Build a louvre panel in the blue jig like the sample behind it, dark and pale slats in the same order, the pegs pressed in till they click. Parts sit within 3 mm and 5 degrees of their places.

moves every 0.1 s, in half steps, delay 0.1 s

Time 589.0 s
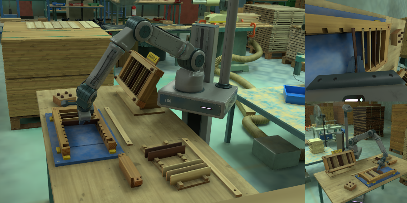C520 R422671631477582553472442577006e488558630

R494528519500504496500
R496516511
R497506504500500500500
hold
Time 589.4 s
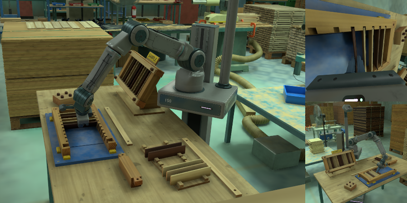C520 R421675634480582554472443577006e484563631

hold
R500500500500500500514
hold
hold
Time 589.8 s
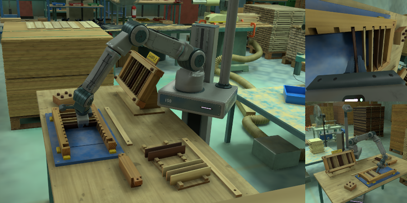C520 R421675634480582554472443577020e484563631

R500500500
R502492495
R506476484
R515458471
R525446461498500501500
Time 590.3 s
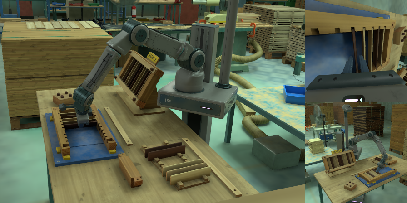C520 R421673632480582554472443577020e485562631

R543448455495498498500e529452504
R567462450489498496500
R588478453486498494500
R600490454483498493500
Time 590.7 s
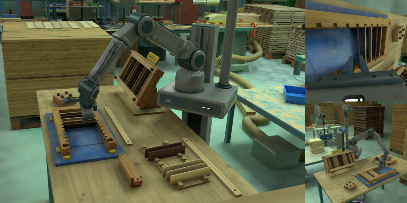C520 R430664623481584550470446579020e491552631

R604498454483496493500
R603500456483496493500
R605498456483498493500
R603498456483498493500e534464510
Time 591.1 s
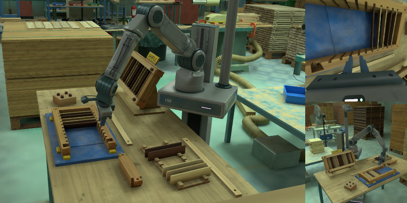C520 R452662614484591539465458584020e500542631

R603498456482496491500
R603498456482496491500
R605498456482496491500
R605498456482498491500
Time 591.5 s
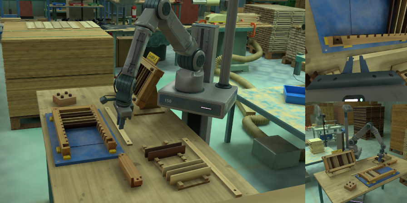C520 R474662604488596527461471587020e508535632

R603498456482498491500
R603496456483496493500
R603496456483496493500
R605498456482496491500
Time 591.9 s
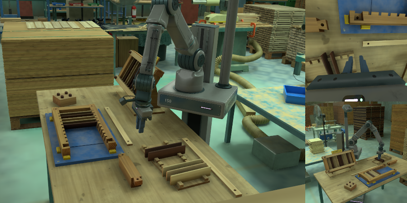C520 R496662595493599514458484589020e516531632

R595506458482498491500e519494493
R581520465486498494500
R558534477491498495500
R531542487496498495500
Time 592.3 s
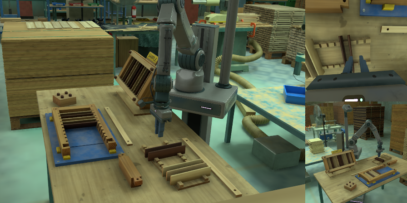C520 R516663587498600502455497589020e522529630

R511534495
R502518499
hold
hold
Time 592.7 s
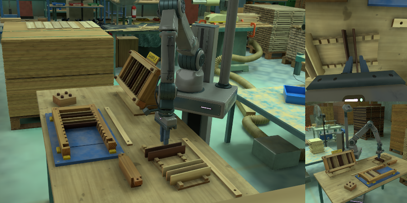C520 R520670585500600501455500589020e522533625

hold
hold
R497514499498500501500
R497530499
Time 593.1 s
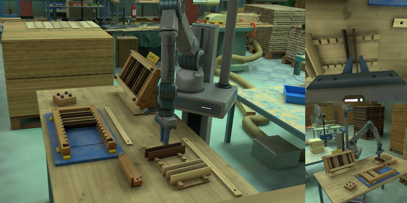C520 R520670585500600500455500589020e522533625

R497538499
R497534499
R500520500
R501508502
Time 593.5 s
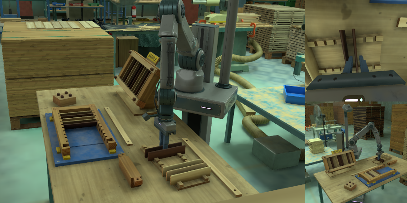C520 R520677585500600500454500589020e521538620

hold
hold
R500500500500500500480
hold
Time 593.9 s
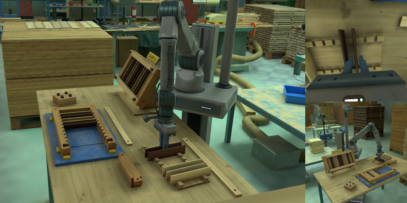C520 R520678585500600500455500589020e522539620

hold
hold
R500496500
R500480500
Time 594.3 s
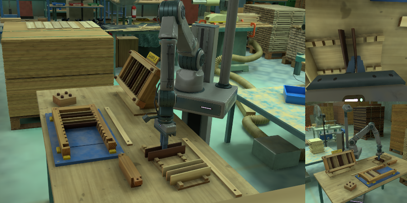C520 R520678585500600500455500589006e522539620

R500460500
R498444501
R495436503
R478436506503500501500
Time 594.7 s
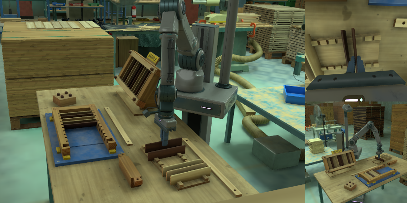C520 R520670585500600500455500589006e522534624

R457442512506502504500
R428464522512502507500
R407484528516502510500e473504513
R395496531519502511500
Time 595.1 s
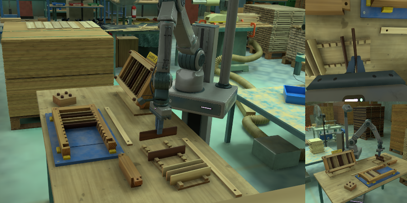C520 R511659588497600504455495589006e521527633

R391496533519502511500
R392498535519504511500
R394498534517504512500
R392498535519502511500
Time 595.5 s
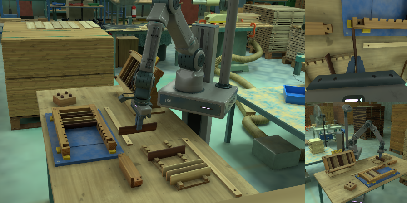C520 R489658594490598517458480589006e515531633

R391496533519502511500
R393496532519502511500
R393496532519502511500e464532491
R394496534519504511500e461536492
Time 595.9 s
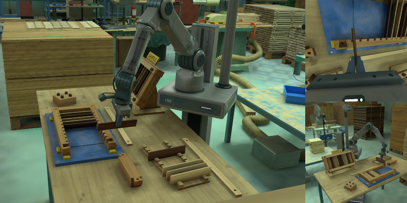C520 R466657601483594530462465586006e508536631

R392496535517504512500
R394496534517502512500
R398498532518502509500
R410510535515502508500
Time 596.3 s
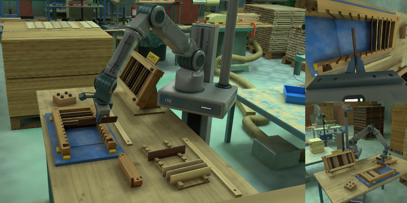C520 R443656608477587543467452581006e500544629

R427522538512502507500
R454530533
R476532525
R490520516
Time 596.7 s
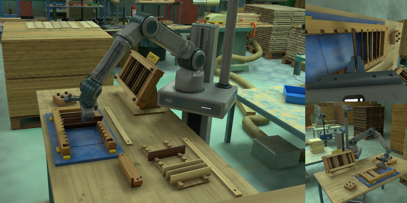C520 R428660616474582551471443577006e493554627

hold
hold
hold
R500502500501500502500
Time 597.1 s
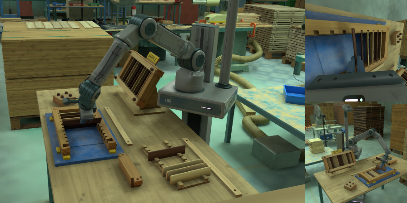C520 R426663618474582551471443577006e492555627

R499506503
R499512507
R498516510
R499516512
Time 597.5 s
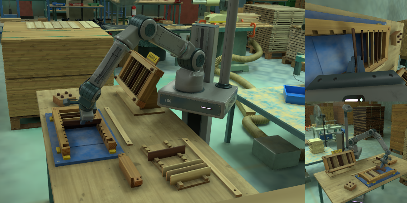C520 R426664618473582551471443577006e492556627

R501512511
R499514512500502500500
R495518513
R493528517502504495500
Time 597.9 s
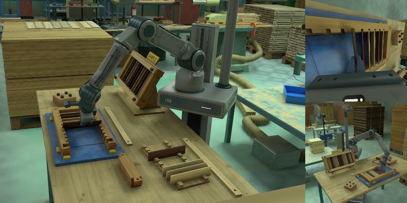C520 R426668621473582551472443577006e491557627

R492532520503506492500
R491534522503506492500
R492530520
R496518511
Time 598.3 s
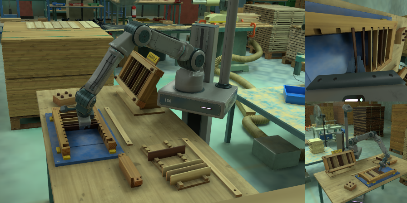C520 R424674625479582553472443577006e487563627

R498506505500500500500
R499502503
hold
R500500500
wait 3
R500500500500500500514
hold
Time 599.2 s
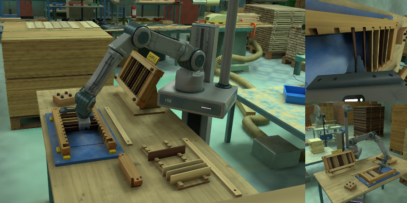C520 R423675625479582553472443577006e486564628

hold
hold
hold
R503486492
R507470483
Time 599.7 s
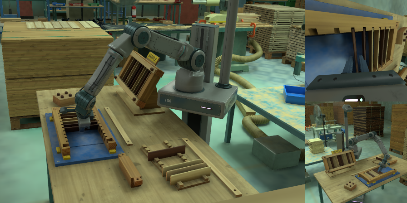C520 R423675625479582553472443577020e486564628

R517454467
R527444456499500498500
R548452443495500498500
R570468439489498496500
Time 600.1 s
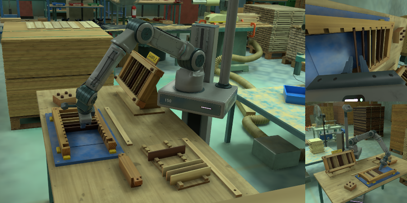C520 R427667619479582553471443577020e490559627

R590484438488498495500
R595494440486498494500
R597498439486498494500e536466496
R595498440486498494500e533470495
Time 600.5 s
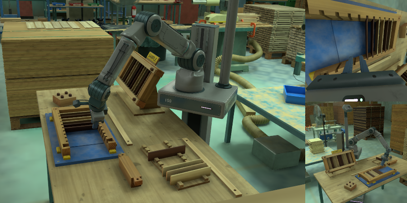C520 R444663607481587546468451581020e499551625

R595498440486498494500e535474494
R597500439486496494500e537476493
R598500441486496494500e534480492
R596498442486498494500
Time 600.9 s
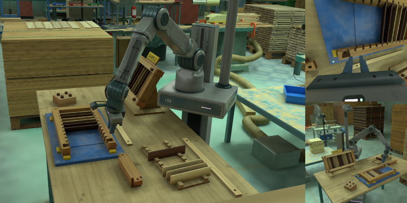C520 R465662594484592536465461585020e506545623

R598498441486498494500
R597498439486498494500
R597498439486498494500
R595498440486498494500
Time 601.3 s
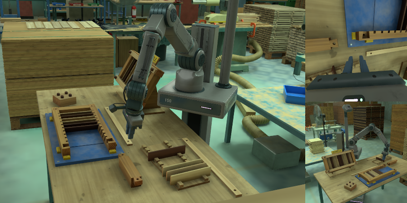C520 R485662581488596526462471588020e514541621

R598498441485496492500
R597498439485496492500
R595498440488498493500e527502487
R595498440488498493500e526504485
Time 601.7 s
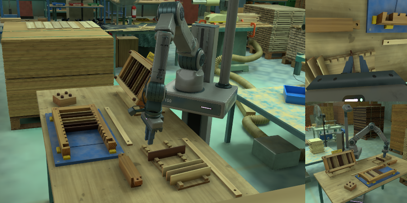C520 R506662569492599515458483589020e522540618

R598498441485496492500e530504483
R596498442485496492500e533504482
R586510447488498495500e530514479
R569524455489498496500
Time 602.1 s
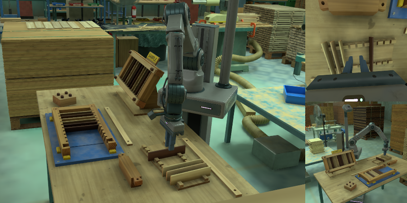C520 R526661556497600506456494589020e528541615

R546538471494498496500
R523540487496500497500
R507532497
R502514499497500499500
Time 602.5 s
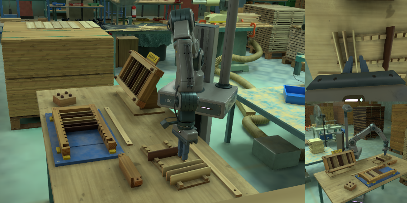C520 R537668550500600501455499589020e532546610

hold
hold
R498514501
R500528500
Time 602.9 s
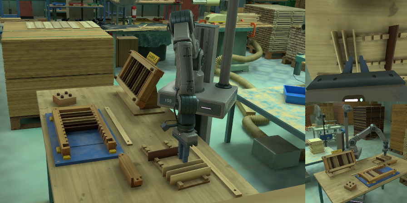C520 R537670550500600500455500589020e532547609

R500536500
R501534502498500501500
R499522503
hold
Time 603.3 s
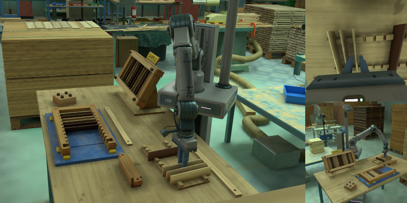C520 R537676550500600499455501589020e532551606

hold
hold
R500500500500500500480
hold
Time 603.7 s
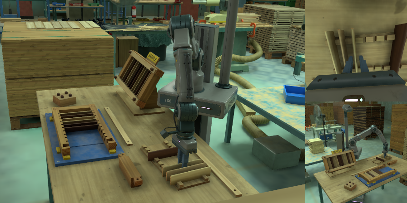C520 R537677550500600499455501589020e532551606

hold
R500500500
R500490500
R500470500
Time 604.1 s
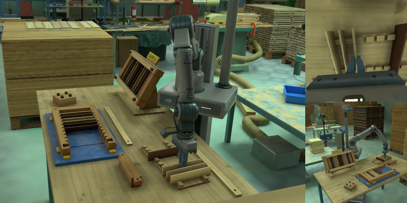C520 R537677550500600499455501589006e532551606

R500450500
R498436501
R487434506503500501500
R469438515505500502500
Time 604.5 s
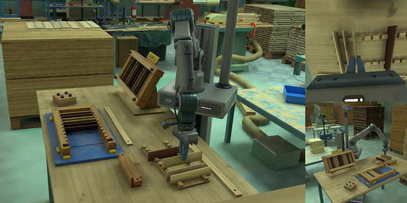C520 R537666550500600499455501589006e533545610

R446454526509502505500
R422474540512502505500e469484524
R408492549512502507500e463492520
R401498553515502508500
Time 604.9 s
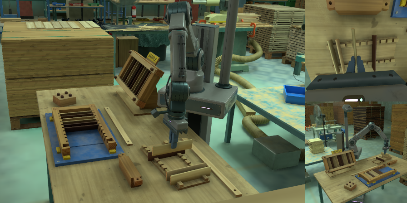C520 R524658556496600505456493590006e529539616

R398498552516502510500
R398498552516502510500
R401498553515502508500
R401498553515502508500
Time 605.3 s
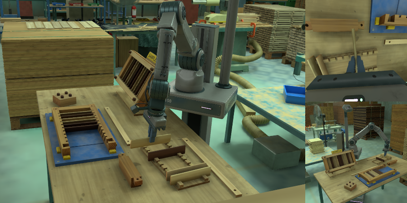C520 R503658567490598516458481589006e522539619

R400496551513502509500
R400496551513502509500e467510509
R398496552515502508500e464512509
R399498553516502510500e465516506
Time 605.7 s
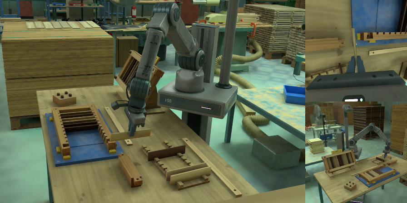C520 R482657578485595527461469587006e516541621

R401498553516502510500
R403498552515502508500
R400496551515502508500
R400496551515502508500
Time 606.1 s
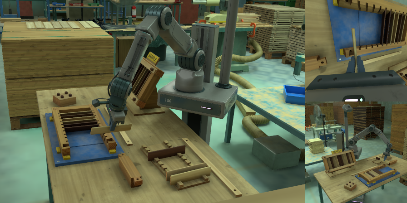C520 R461657589480590537465458583006e508544622

R401496553513502509500
R403496552513502509500
R411504550513502509500
R426518549512502505500
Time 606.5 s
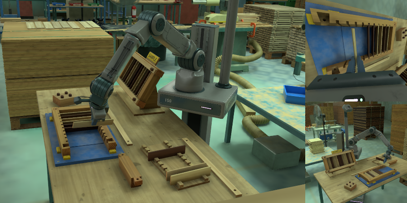C520 R440656600475585547469447579006e501550623

R446528544508502503500
R468532535504500503500
R485526523
hold
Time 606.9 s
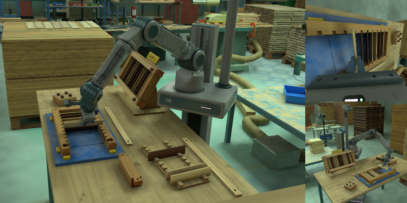C520 R430662609474582551471443577006e495557623

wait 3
R500500500
R500500500
hold
R501500497
hold
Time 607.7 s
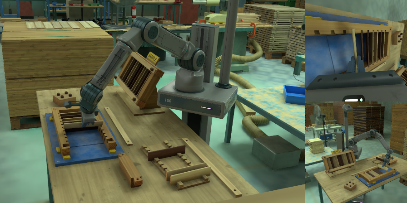C520 R430663609473582551471443577006e495558623

hold
R499502503
R498506505498500501500
R495512509e492502506
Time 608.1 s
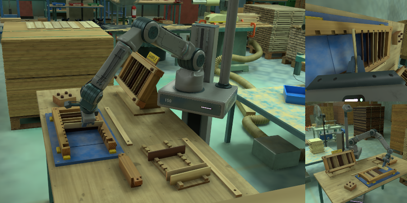C520 R430663609473582551471443577006e495558623

R496516511e489506505
R499516512
R503512510
R501514511
